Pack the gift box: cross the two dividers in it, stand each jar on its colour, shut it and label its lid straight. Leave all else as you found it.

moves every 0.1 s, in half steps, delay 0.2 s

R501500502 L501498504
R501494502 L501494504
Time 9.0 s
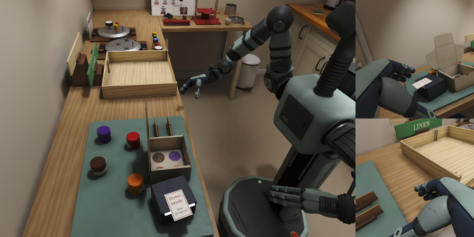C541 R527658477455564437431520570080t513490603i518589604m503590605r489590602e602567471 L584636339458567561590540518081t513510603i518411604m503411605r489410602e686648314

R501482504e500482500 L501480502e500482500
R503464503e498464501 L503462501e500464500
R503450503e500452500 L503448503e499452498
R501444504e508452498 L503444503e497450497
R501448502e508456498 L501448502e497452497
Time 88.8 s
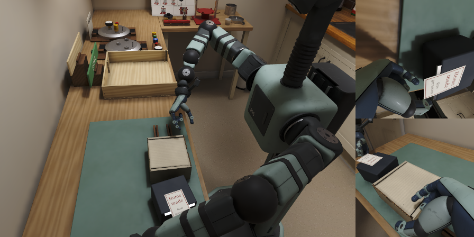C541 R521655422547567443414522454022t512514605i512563605m505536562r492534555e547601524 L516670333540500592499400501018t513482604i513440605m506463563r491466556e550605315

Rt500503500 Lt500497500
Rt501503499i501496499 Lt500496500i500504500
Rt500501500i500499500 Li500504500
Rt500501500i500499500 Lt500496500
Rt500505499i500496499m500500499r500500499 Li500504500
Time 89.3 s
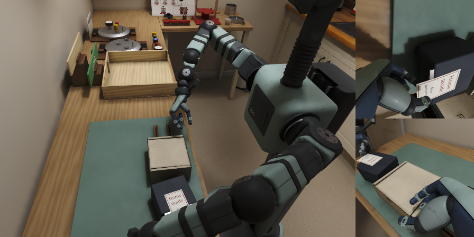C541 R521655422547567443414522454013t513521604i513557605m505536562r492534555e547601524 L515670335540501592500400501010t513477604i513445605m506463563r491466556e550606315

Rt500501500i500500501m500501500r500501500 Lt500497500i501504500
Rt500499500r500501500 Lt500496500
Ri500502501m500500501r500500501 L503498501i500504500
Lt500496500i500504500
Lt499496500i500504500
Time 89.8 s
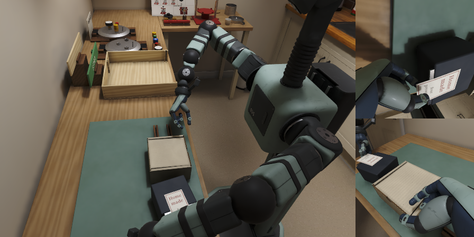C541 R521655422547567443414522454012t513522604i513557606m505537562r492534555e547601524 L515670335540501592500400501003t513473604i514451605m506463563r491466556e550606315

Lt499496500i500504500
L505492496t500496500i501504500
L507484489t500496500
L510472484t500496500
L511462482t500498499i500504499r500500499
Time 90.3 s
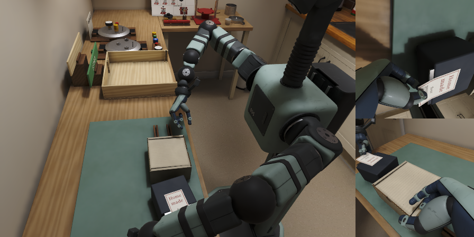C541 R521655422547567443414522454013t513521604i513557606m505537563r492534556e547601524 L515669335540501592500400501000t513467604i514455606m506463563r491466556e550604315

L511454482t501494497i501509497m500500498r500500498
L511450488499498498500t501490496i502513495m500500497r500500497
L517450514496486493500
L525454540495476489500t502488496m500500497r500500498e557478449
L529464552493474485500r500500498e581506422
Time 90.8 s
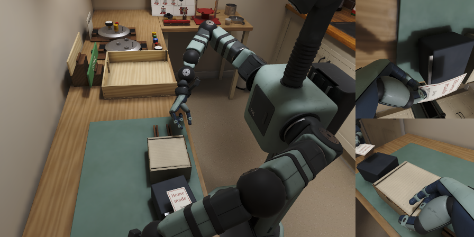C541 R521655422547567443414522454013t513521604i513557606m505537563r492534556e547601524 L517658331538501592499400501000t512467604i514458605m506463560r491466553e554595313

L529476552491476486500m500500497r500500498e586532421
L522486552492476488500r500500498e580538435
L519486553493476490500m500500497r500500498
L514490544493480492500
L508494525496488495500m500500498r500499498
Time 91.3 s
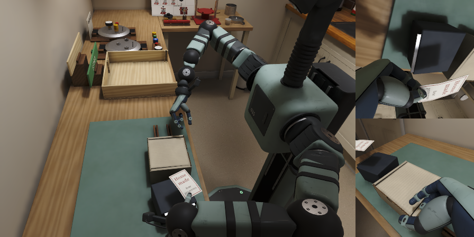C541 R522655421547567443414522454013t513521604i513557606m505537563r492534556e547601524 L523652344516504599487401506000t513466604i514458605m506463557r491466550e576601296

L502498508
Lm500499498r500499498
hold
hold
hold
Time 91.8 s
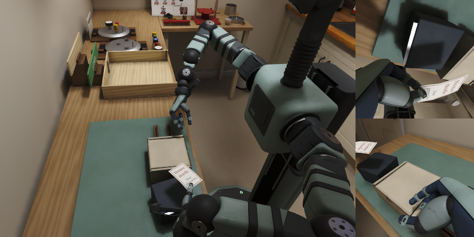C541 R521655421547567443414522454013t513521604i513557606m505537563r492534556e546601524 L523651348509506599483402507000t513466604i514458605m506462554r491465548e579603294

R503498503 Lr500499499
hold
hold
hold
L516492543493482492500
L531484585488462483500
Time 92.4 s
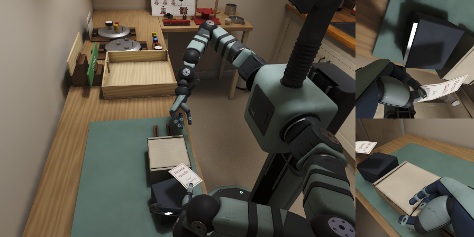C541 R521655422547567443414522454013t513521604i513557606m505537563r492534556e547601525 L523651348509506599483402507000t513466604i514458605m506462553r491464546e579603294

L540478607485452478500
L540476613487448477500
L529480613487448477500
L514486605486446475500
L492492595486446475500
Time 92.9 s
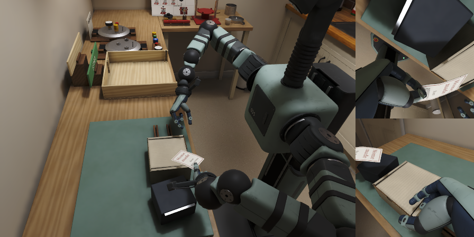C541 R522654422547567443414522454013t513521604i513557606m505537563r492534556e547601525 L529647371476517596465407508000t513466604i514458605m506462553r491464546e587606290

L472498584488446476500
L451502570489448478500e400466561
L436508556490452480500e404472568
L440510537493462483500e428480558
R502498499500498500500 L456508520495474489500e454488541
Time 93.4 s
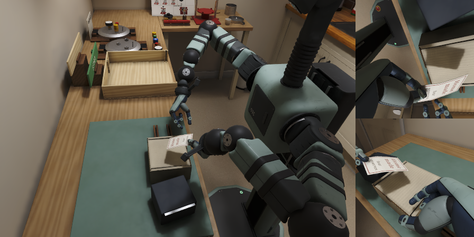C541 R521654422547567443414522454013t513521604i513557606m505537563r492534556e547601524 L521647393441536572445416497000t513466604i514458605m506462553r491464546e565598303

R493490498501494502500 L479504507496486495500
R478482496502488506500
R452468494502476512500
R426454492503462518500 L501498497
R413450489502452520500
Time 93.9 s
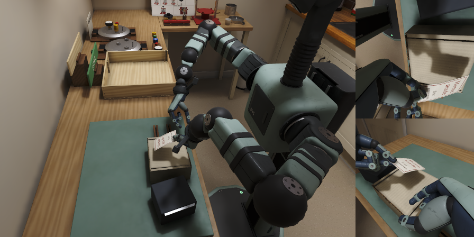C541 R518652422549569446416520449013t513521604i513557606m505537563r492534556e544598522 L513649396433543561440420491000t513466604i514458605m506462553r491464546e558596309

R412454486503448522500
R424466478501446523500
R438476469500446521500
R453492462500446519500
R464506457500446519500
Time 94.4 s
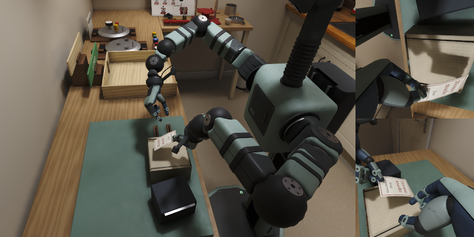C541 R497642418554579471444507417013t513521604i513557606m505537563r492534556e531589502 L512649396433543561440420491000t513466604i514458605m506462553r491464546e558596309

R480524450499444517500
R492538442497444516500
R505552436496446514500
R516560436497450511500
R519552448499462509500
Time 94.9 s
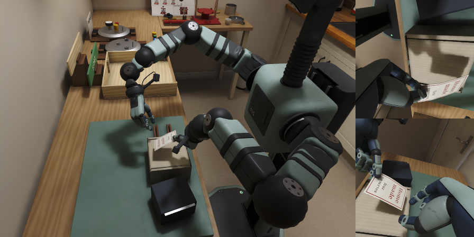C541 R489648406549587496491501400013t513521604i513557606m505537563r492534556e521590475 L513649396433543561440420491000t513466604i514458605m506462553r491464546e558596309

R518536465498474507500
R512518484
R505506496
R501500502500500500500 Lt503488496i502510496
hold
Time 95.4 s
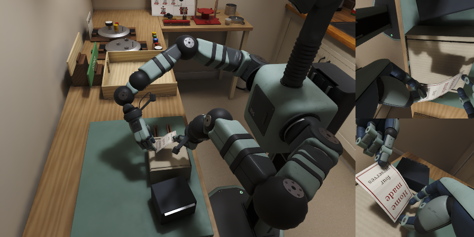C541 R493658396544590507517499401013t513521604i513557606m505537563r492534556e519594463 L513649396433543561440420491000t513466604i514458605m506462553r491464546e558596309

hold
L503510501505498503500
R505498503 L503520503511496503500
L505526503513496502500
L505524503513498502500
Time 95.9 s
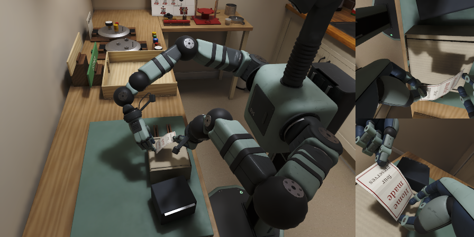C541 R493659396544590507517499401013t513521604i513557606m505537563r492534556e519595463 L513650396432541561441420488000t514465604i517458606m506462553r491464546e559598307

L505522503511498503500
R504498501 L503522503509496503500
R505500503 L503520503507498502500
R508500504 L505518503503500497500
R508502504 L507518502502500493500t503489496i499512495
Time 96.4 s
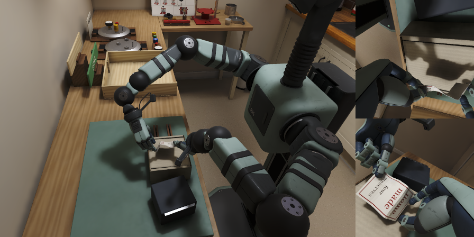C541 R493658396544590507517500401013t513521604i513557606m505537563r492534556e519594463 L513656397429533563443421478000t514465604i517458606m506462553r491464546e561605304

R509504501 L509520501503500489500
R509504501 L509522501502500485500
R511504503 L507522502502500485500i502511496
R511506503 L508522504502500485500
R511508503 L508520504502500487500
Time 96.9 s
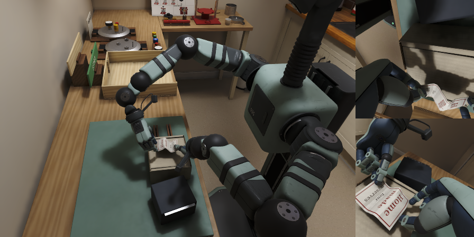C541 R495660396544590507517500401013t513521604i513557606m505537563r492534556e519594464 L515662397433538564436427476000t513465604i514457605m506462553r491464546e560608304

R514514504 L507510502501500491500
R516522505 L504502501
R516526503
R511524503
R505518503
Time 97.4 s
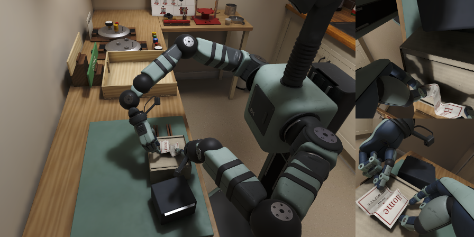C541 R498664397544590507517499401013t513521604i513557606m505537563r492534556e519595466 L516665397436542564431432475000t514465604i516458605m506462553r491464546e559609305

R503510501
R503506501
hold
hold
R503504501i499501499
